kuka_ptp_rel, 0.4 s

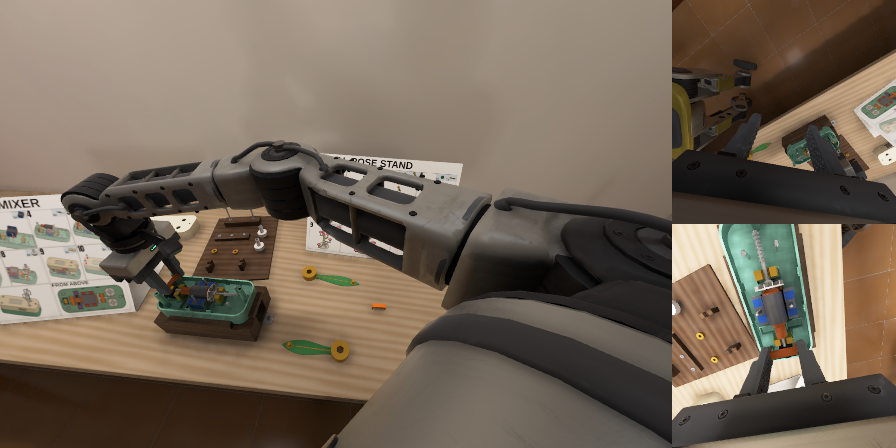R joints 84 -6 -96 46 -90 82 7, 534 42 145, 0 0 -100, -71 71 0, 33. L joints -24 136 41 124 -51 74 -36, 331 200 344, 0 0 -100, 100 0 0, 60. Torso joints 469. Base. Head -40 42. Camera 105 -53 549, 57 -47 -67, -64 -77 0

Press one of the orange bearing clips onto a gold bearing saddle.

R: PTP_REL {A1 -0.42, A2 -0.27, A3 -0.17, A4 -0.55, A5 -0.13, A6 -0.36, A7 -0.24}
R: GRIP(23.1)
L: PTP_REL {A1 -0.05, A2 0.05, A3 0.02, A4 -0.06, A5 0.01, A6 -0.01, A7 -0.01}
